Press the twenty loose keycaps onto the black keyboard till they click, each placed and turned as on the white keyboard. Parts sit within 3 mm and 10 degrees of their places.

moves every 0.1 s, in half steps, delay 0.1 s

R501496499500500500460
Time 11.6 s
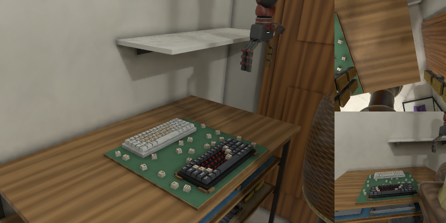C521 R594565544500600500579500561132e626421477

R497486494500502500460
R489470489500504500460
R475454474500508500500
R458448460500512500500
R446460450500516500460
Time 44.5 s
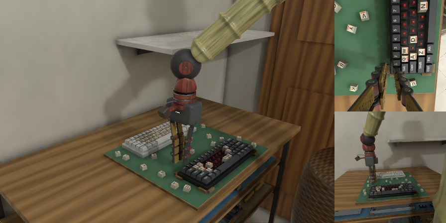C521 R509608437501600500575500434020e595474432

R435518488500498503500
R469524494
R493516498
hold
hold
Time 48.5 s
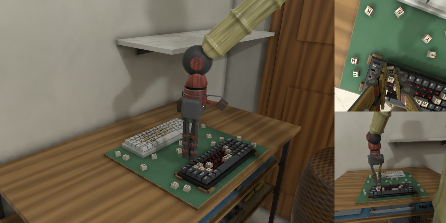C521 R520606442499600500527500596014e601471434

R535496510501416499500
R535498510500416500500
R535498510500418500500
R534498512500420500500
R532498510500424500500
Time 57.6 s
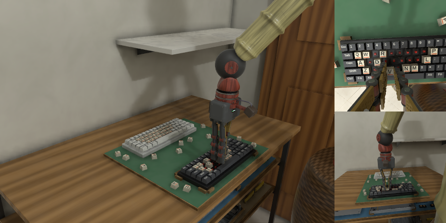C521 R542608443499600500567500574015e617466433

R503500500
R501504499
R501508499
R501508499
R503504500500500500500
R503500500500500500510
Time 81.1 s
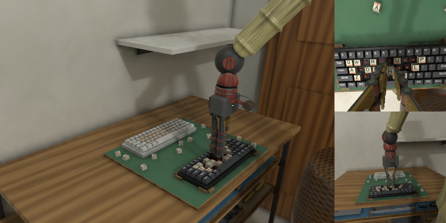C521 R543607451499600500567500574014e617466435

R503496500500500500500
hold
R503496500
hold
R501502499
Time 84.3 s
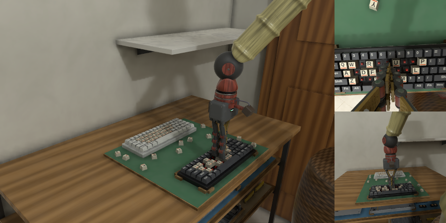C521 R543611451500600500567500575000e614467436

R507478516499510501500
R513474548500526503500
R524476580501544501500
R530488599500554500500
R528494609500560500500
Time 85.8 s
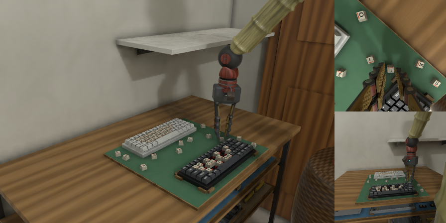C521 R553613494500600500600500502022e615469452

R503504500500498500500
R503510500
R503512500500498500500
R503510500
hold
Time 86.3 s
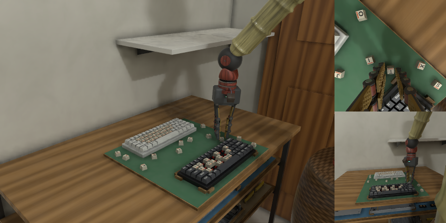C521 R553615494500600500600500503022e614470453

R504502499
R503498500
R503498500500500500489
hold
hold
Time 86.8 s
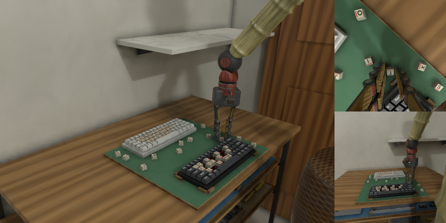C521 R553616494500600500600500503022e613471454

hold
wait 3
R503496500500500500496
hold
hold
R500480494500490500500
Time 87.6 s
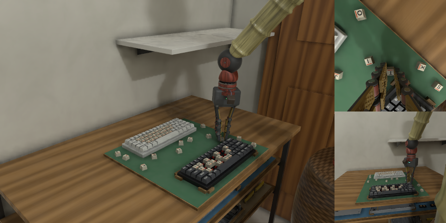C521 R553616494500600500600500503014e613471454

R499462490500476500500
R495446480501450501500
R492446472499428501500
R488462467500416500500
R486486466500414500500
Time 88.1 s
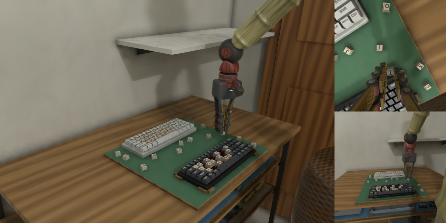C521 R552606490499600500591500542014e618467449

R486498466500412500500
R489498466499412501500
R491496464499412501500
R491496464500412500500
R489498466500410500500
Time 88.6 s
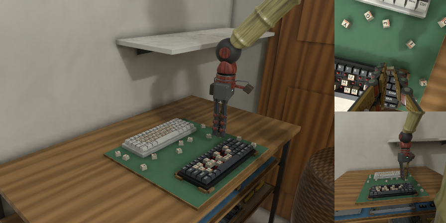C521 R548606481500600500535500594014e618466446

R488498467500410500500
R489498466499412501500
R489496466499412501500
R489496466499412501500
R489496466500412500500
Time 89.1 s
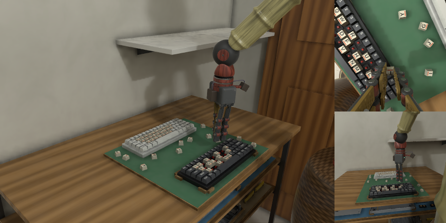C521 R544606472500600500458500591014e617466443

R489498466500412500500
R489498466499412501500
R489496466499412501500
R489496466499412501500
R489496466500412503500
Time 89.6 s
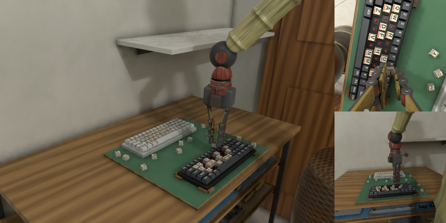C521 R541606464500600500406500535014e615466440

R489496466500412503500
R489496466500410500500
R489496466500410500500
R488498467500414500500
R489498469499420501500
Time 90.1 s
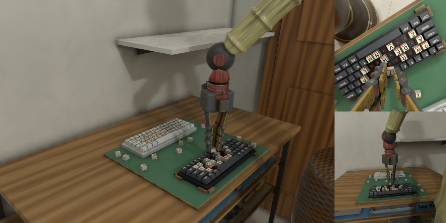C521 R537606455500600500409500458014e614467437

R493504476499438501500
R496510484499460501500
R500508494499482501500
R501502499
hold
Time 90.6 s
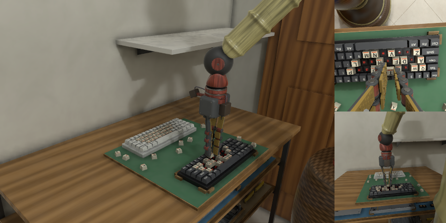C521 R535608450500600500433499426014e611467436

hold
R504500499
R504504499501498499500
R503508500
R503508500
R503506500
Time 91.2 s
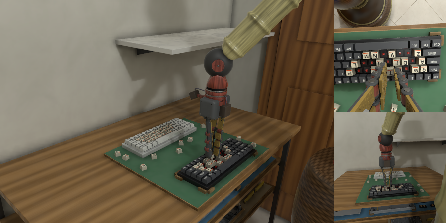C521 R535609450500600500433500426014e610468436

R503500500500500503510
R501498499500500503504
hold
hold
hold
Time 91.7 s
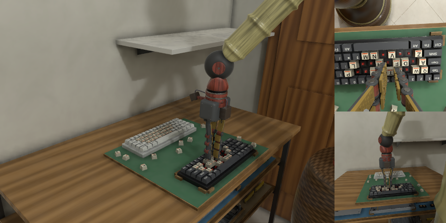C521 R536610450499600500433500426014e610468436

hold
hold
hold
R501494501500500500489
R501492501500500500482
hold
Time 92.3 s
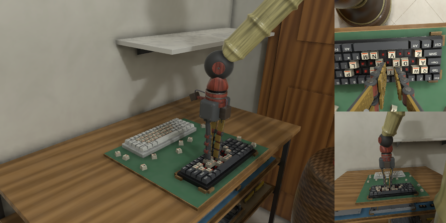C521 R535610450500600500433500426015e610468436

hold
hold
hold
R503502500
R503510500
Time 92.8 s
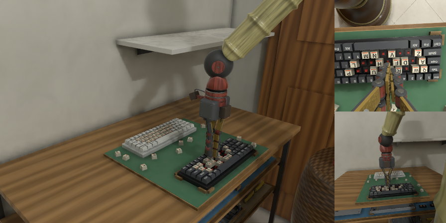C521 R535610450500600500433500426000e610468436

R503518500
R503520500
R503522500
hold
hold
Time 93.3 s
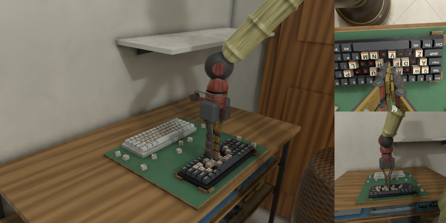C521 R535611450499600500433499426000e609469437

R496498504499504499516
R486478514499508499500
R457472539500520500500
R433480560499534501500
R414500575499544501500
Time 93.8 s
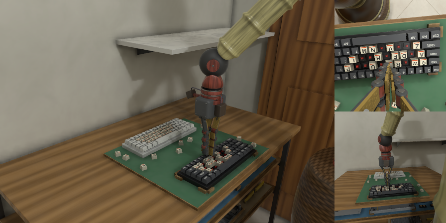C521 R531608454500600500428500430003e607469438

R410514579500544500500
R431522561501534501500
R460520536501520501500
R486510514503510503500
hold
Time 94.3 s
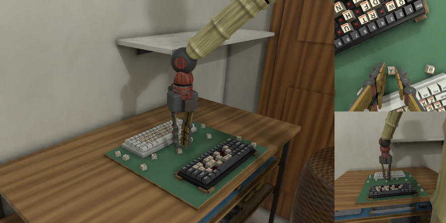C521 R512612470501600499410500456022e591478447

R503496497501500501500
hold
hold
hold
R503496500
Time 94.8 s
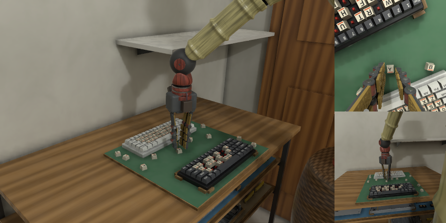C521 R512613471500600500410500457022e591478447

R503500500
R503506500500498500500
R503510500500496500500
R503510500
R503506500
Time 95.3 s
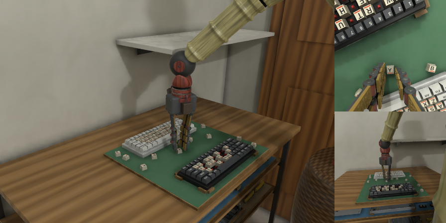C521 R512615471500600500410500456022e590479447

R503502500
hold
R501498499500500500489
hold
hold
R503496500
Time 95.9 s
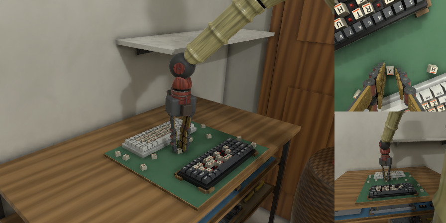C521 R512616471500600500410500456022e589480447

hold
hold
hold
R503496500501500501496
hold
hold
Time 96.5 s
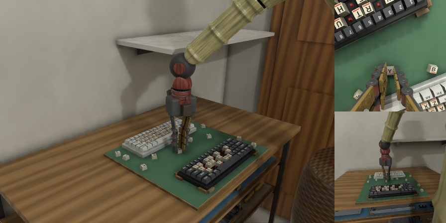C521 R512616471500600500410500456014e589480447

hold
R506478497500510500500
R510460493500522500500
R517446489499546501500
R526448486499566499500
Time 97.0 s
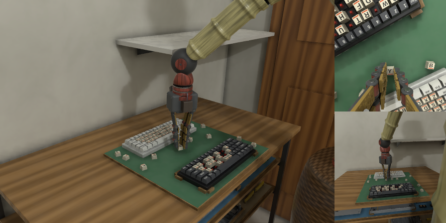C521 R513611470499600501406500465014e592478446

R530464485499578499500
R530484482499580499500
R530498482500582500500
R530498482500582500500
R530496482499582499500
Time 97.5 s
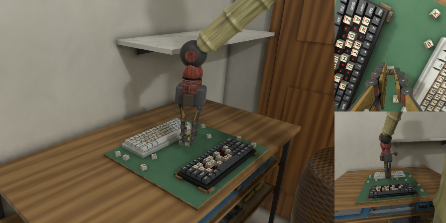C521 R519606466499600500406499533014e599473443

R530496482499582499500
R530496482500582500500
R530496482500582500500
R530496482500582500500
R531498484499582499500
